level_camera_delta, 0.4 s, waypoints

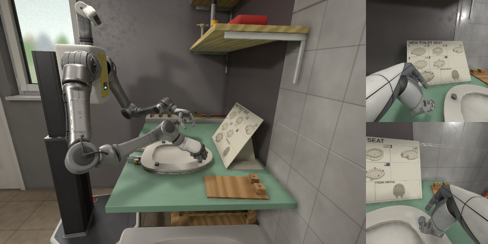R 91 434 822, 29 85 44, 89 -7 -45, 20, tips 15 26 134, 16 76 136, 7 48 78, -11 43 71. L 48 381 1144, 28 77 -58, -96 24 -15, 21, tips 14 -26 134, 16 -77 135, 7 -47 80, -11 -43 71. Base. Camera 1281, 1 30 95, 100 -2 0

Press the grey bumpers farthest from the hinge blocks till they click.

R503489505481494489499t500500500i500500500m500499502r500501499 L539516410517480506500t500501500i500500500m500500500r500500499 B500500500
